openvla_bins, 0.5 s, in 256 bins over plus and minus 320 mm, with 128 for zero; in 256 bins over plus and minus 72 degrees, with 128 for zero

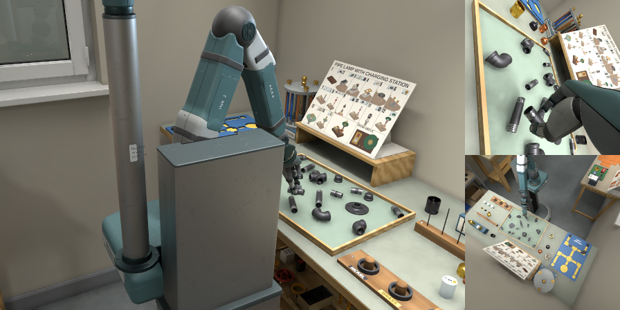R 202 106 1367, 26 93 28, 39 -36 85, 7, tips 15 30 124, 16 60 125, 7 45 63. Base. Camera 743, 3 -91 -41

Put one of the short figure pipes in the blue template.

103 111 164 128 105 116 0 128 128 128 128 128 128 128 128 128 128 128 128
